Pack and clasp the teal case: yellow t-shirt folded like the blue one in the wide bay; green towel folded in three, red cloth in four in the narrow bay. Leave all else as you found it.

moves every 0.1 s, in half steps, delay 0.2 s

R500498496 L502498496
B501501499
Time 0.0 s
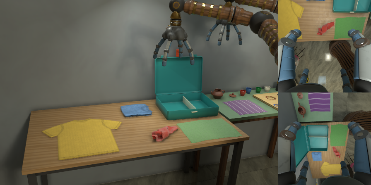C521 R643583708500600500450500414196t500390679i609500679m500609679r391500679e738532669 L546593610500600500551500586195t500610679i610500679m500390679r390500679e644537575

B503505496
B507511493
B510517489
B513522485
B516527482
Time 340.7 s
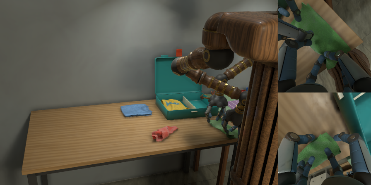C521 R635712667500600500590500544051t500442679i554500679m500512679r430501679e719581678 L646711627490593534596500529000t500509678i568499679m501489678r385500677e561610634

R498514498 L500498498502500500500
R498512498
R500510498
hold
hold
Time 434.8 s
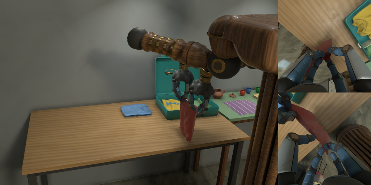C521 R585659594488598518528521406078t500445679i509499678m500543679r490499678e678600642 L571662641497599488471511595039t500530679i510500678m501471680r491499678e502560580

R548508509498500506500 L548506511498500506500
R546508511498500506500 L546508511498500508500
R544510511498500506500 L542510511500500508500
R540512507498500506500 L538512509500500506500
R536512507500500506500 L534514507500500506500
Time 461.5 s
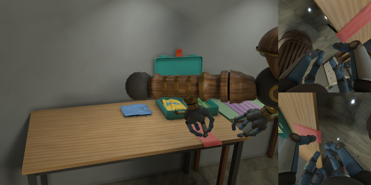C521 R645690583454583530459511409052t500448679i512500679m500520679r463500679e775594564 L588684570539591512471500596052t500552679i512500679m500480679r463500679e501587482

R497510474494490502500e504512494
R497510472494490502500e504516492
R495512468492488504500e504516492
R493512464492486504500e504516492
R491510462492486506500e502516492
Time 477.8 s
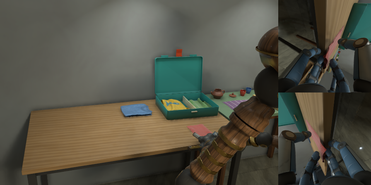C521 R625718604439547564455546424067t500428679i526506684m500515679r461496678e757666507 L605718598516546587420454539068t500572679i526494684m500485679r462503678e549666445

hold
hold
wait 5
Rr508502501
hold
Rr507501500
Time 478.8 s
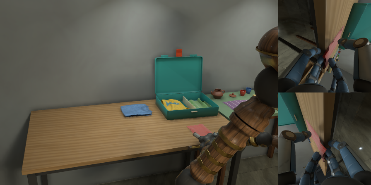C521 R625718604440547564455547424067t500428679i526506685m500515679r460499678e757667507 L605718598515547587420454539068t500572679i527494684m500485679r469501678e549666445

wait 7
L498494496
R502494496
R504494496 L498494494
R504496494 L498496492
L498496492
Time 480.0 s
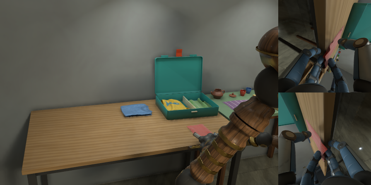C521 R625719604440547565455547424067t500428679i526505685m500515679r467500679e757667507 L605718598515547587420454539068t500572679i527494684m500485679r468500679e549666445

R504494494502500500500
R504494494 L498494492
hold
hold
hold
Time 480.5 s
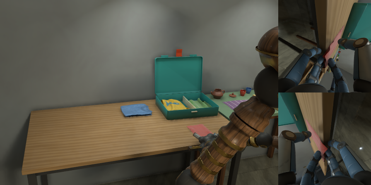C521 R625719604439546564455547424067t500428679i525504684m500515679r467500679e757667507 L605719598515546587420454538068t500572679i526496684m500485679r468500679e549667444

Li501511499
Li507512500
Li507512500
Li507507499
Li504501499
Li498495498
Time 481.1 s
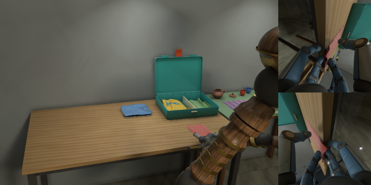C521 R625719604439546564455547424067t500428679i526503685m500515679r467500679e757667507 L605718597515546588420453538068t500572679i536503685m500485679r468500679e549666444

Li491490497
Li491491497
Li498499498
Li505504499
Li507505500
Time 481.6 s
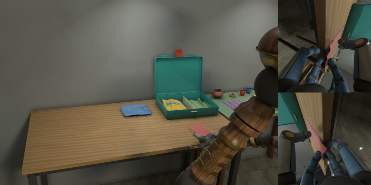C521 R625719604439546564455547424067t500428679i525503684m500515679r467500679e757667507 L605718597515546588420453538068t500572679i529494681m500485679r468500679e549667444

Li505503499
Ri497489497 Li501502498
Ri507488500 Li500501498
Ri507488500
Ri507491499
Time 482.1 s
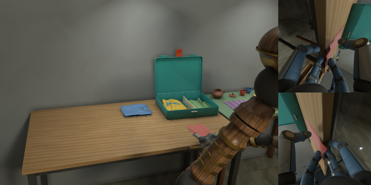C521 R625718604439546564455547424067t500428679i530501685m500515679r467500679e757667507 L605718597515546587420453538068t500572679i534500679m500485679r468500679e549667444

Ri505497499
Ri501502498
Ri493507497
Ri488512497
Ri494505498
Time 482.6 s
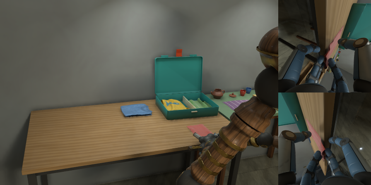C521 R626718604439546565455547424067t500428679i535500683m500515679r467500679e757667507 L605718597515546587420453538068t500572679i534500679m500485679r468500679e549667444

Ri500498498
Ri507494500
Ri507496500
Ri504498499
Ri491499499
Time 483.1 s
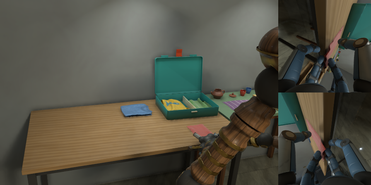C521 R626718604439546565455547424067t500428679i533501681m500515679r467500679e757667507 L605718597515546587420453538068t500572679i534500679m500485679r468500679e549667444

Ri493499500
Ri493499500
Ri493500500
Ri493500500
Ri493500500
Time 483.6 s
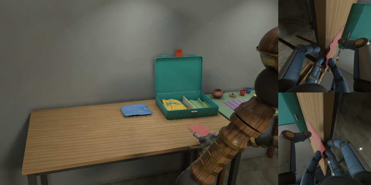C521 R625718604440546565455547424067t500428679i526500681m500515679r467500679e757667507 L605718597515546587420453538068t500572679i534500679m500485679r468500679e549667444

Ri493499499
Ri493499499
Ri492498498
Ri490498497
Ri490498496
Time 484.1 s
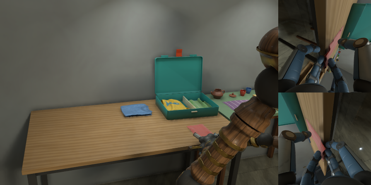C521 R626718604440546565455547424067t500428679i516500680m500515679r467500679e757667507 L605718597515546587420453538068t500572679i534500679m500485679r468500679e549667444

Ri493498496
Ri501499499
Ri506501501
Ri507502502 Li495500500
Li493500501
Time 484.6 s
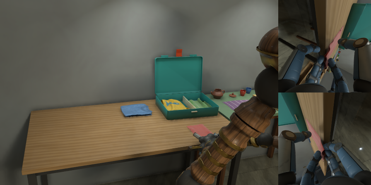C521 R625718604440546565455547424067t500428679i510498677m500515679r467500679e757667507 L605718597515546587420453538068t500572679i534500679m500485679r468500679e549667444

Ri502501501 Li493500501
Li493500500
Li493500500
Li493500500
Li493500500
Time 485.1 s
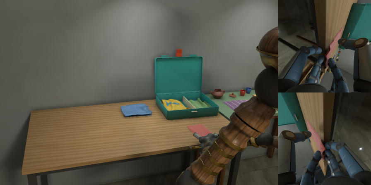C521 R625718604439546565455547424067t500428679i514500679m500515679r467500679e757667507 L605718597515546587420453538068t500572679i525500680m500485679r468500679e549667444

Li492500499
hold
Li496500499
hold
hold
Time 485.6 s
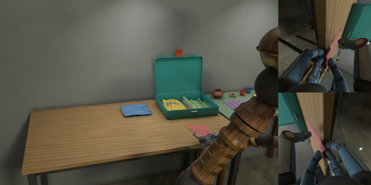C521 R625718604439546565455547424067t500428679i514500679m500515679r467500679e757667507 L605718597515546587420453538067t500572679i515500679m500485679r468500679e549667444

Lt500480500
Lt500481501
Lt500481501
Lt500485500
Lt500489499
hold
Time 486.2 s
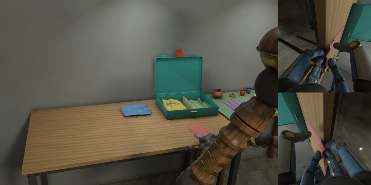C521 R625718604440546565455547424067t500428679i514500679m500515679r467500679e757667507 L605718597515546587420453538044t500549680i515500679m500485679r468500679e549667444

hold
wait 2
Rt500519501
hold
Rt500519500
Rt500515499
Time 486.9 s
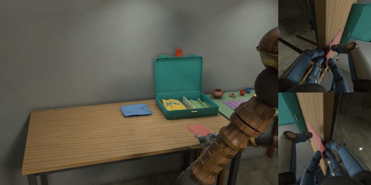C521 R625718604439546565455547424053t500442680i514500679m500515679r467500679e757667507 L605718597515546587420453538038t500542679i515500679m500485679r468500679e549667444

hold
hold
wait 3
R500496498 L500496498
R500494498 L500494498
R502492498 L500492498
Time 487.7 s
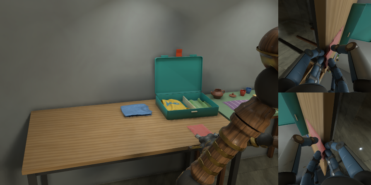C521 R625718604439546565455547424038t500457679i514500679m500515679r467500679e757667507 L605718597515546587420453538038t500542679i515500679m500485679r468500679e549666444

R502490498 L500490500
R500488498 L500488500
R500488500 L500488498
R500488500 L500488500
R500488500 L500488500
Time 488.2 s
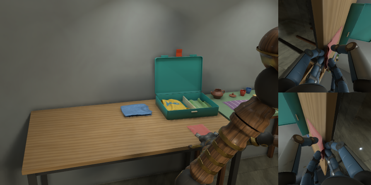C521 R625716604439546565455547424038t500457679i514500679m500515679r467500679e758666508 L605716597515546587420453538038t500542679i515500679m500485679r468500679e548666444

R500488502 L500488502
R500488504 L498488504
R498490506 L498490504
R498490506 L498490506
R498492506 L498492506
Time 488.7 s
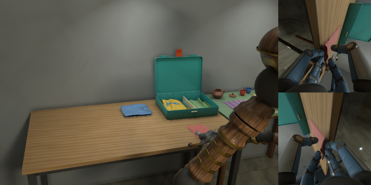C521 R625713605439546565455547424038t500457679i514500679m500515679r467500679e758665510 L605713598515546587420453538038t500542679i515500679m500485679r468500679e546665446

R498494506 L498494506
R498496506 L498496508
R500498508 L498498508
R500498506 L498498504
R500498502 L500498502
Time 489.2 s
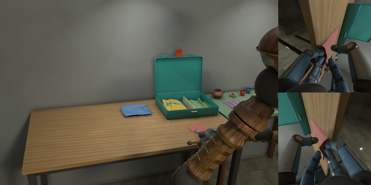C521 R624712607439546565455547424038t500457679i514500679m500515679r467500679e758664512 L604712601515546587420453538038t500542679i515500679m500485679r468500679e546664448

R500498500 L500498500
hold
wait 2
R500498496 L502498496
R502498492 L502498494
R502500490 L502500490
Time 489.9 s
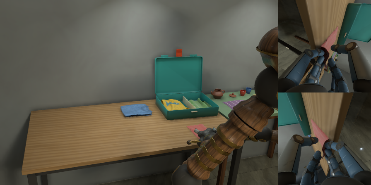C521 R624712608440546565455547424038t500457679i514500679m500515679r467500679e757664512 L604712602515546587420453538038t500542679i515500679m500485679r468500679e546664448

R502500488 L504500488
R502500488 L504500490
R504502490 L502502490
R502506490 L502506490
R500506490 L504508490
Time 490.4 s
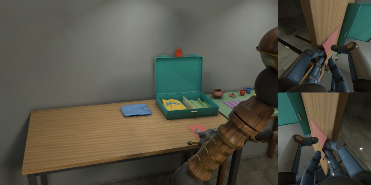C521 R625712605440546565455547424038t500457679i514500679m500515679r467500679e758665510 L605712599515546588420453538038t500542679i515500679m500485679r468500679e546664446

R502508492 L502508492
R502508496 L502508494
R502508496 L502508496
R502510496 L500508496
R502508498 L500508496
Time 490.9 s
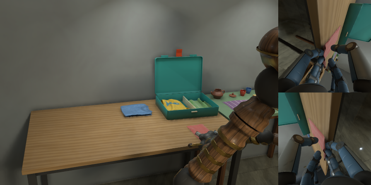C521 R625715604439546565455547424038t500457679i514500679m500515679r467500679e758666508 L605715598515546588420453538038t500542679i515500679m500485679r468500679e547665445

R500504498 L500506498
hold
R500500498
hold
hold
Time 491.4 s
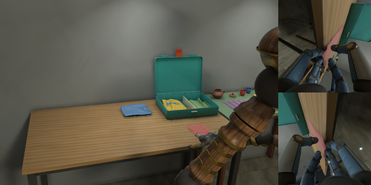C521 R625717604439546565455547424038t500457679i514500679m500515679r467500679e758666508 L605717597515546587420453538038t500542679i515500679m500485679r468500679e548666445

Lt500488501r507500500
Lt500491503
Lt500491503r507500500
Lt500486499r507500500
Lr506500500
hold
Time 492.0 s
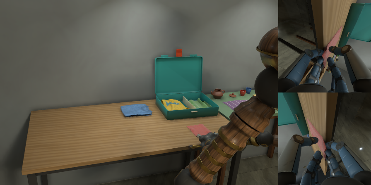C521 R625717604439546565455547424038t500457679i514500679m500515679r467500679e758666508 L605717597515546587420453538025t500529682i515500679m500485679r476500679e548666445

Lt500497499
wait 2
Rt500509503r507500501
hold
Rt500510502r507500500
Rt500516498r509500499
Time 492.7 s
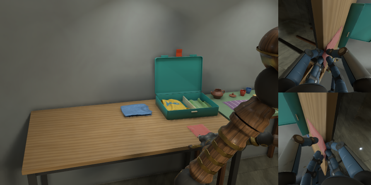C521 R625717604439546565455547424032t500464682i514500679m500515679r471500680e758666508 L605717597515546587420453538015t500520679i515500679m500485679r480500679e548666445

Rt500514497
hold
hold
hold
hold
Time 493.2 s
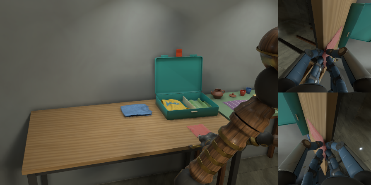C521 R625717604439546565455547424015t500480679i514500679m500515679r480500679e758666508 L605717597515546587420453538015t500520679i515500679m500485679r480500679e548666445

Lt500488498i492500498m500508498r507500499
hold
Lt500488497r507500499
Lr508499498
Lr510499497
Lr510499496
hold
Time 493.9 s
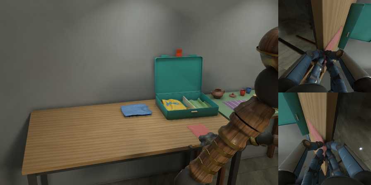C521 R625717604439546565455547424015t500480679i514500679m500515679r480500679e758666508 L605717598515546588420453538005t500512679i513498680m501487680r485501680e548666445

hold
Lr508499496
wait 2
Rt500512498i493500499m500493498r507500499
hold
Rt500512497i493500498r507500499
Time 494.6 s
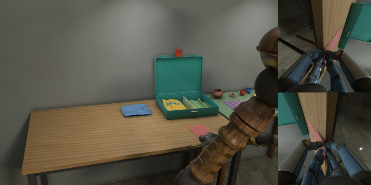C521 R625717604439546565455547424012t500483679i513500679m500514679r481500679e758666508 L605717598515546588420453538005t500512679i513498680m501487680r487501679e548666445

Rr509500497
Ri495498498r510501496
Rr510501496
hold
hold
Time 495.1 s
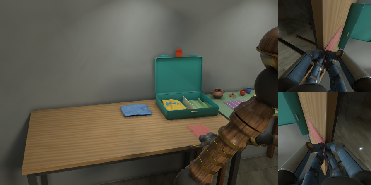C521 R625717604439546565455547424007t500488679i512503680m501514680r488499679e758666508 L605717598515546587420453538005t500512679i513498680m501487680r487501679e548666445

hold
R500492498e498502500 L502492498
R500486496498500500500e502498506 L502486496498500500500
R502480496496500500500t500507497e508492516 L500480496496500500500
R502476498496500498500e509488522 L500476498496500500500
R502472496494500498500e509484524 L502472496496500498500
R502466496494500498500i495497497e511482528 L500466496494500498500
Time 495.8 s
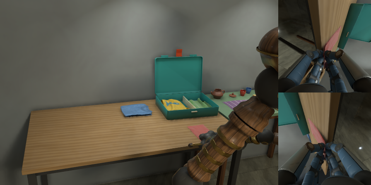C521 R625713603440548564455546423006t500488680i513503680m501514680r488499679e759665510 L605713597515548586420454539005t500512679i513498680m501487680r487501679e545664446

R500460494494500498500 L502460494492500498500
R500460492492500498500 L502458494492500498500e475480519
R502456492490500498500 L502456492492500498500e477480519
R502454492490500498500 L502454492490500498500e473478523
R502454492492500498500 L504454492490500498500
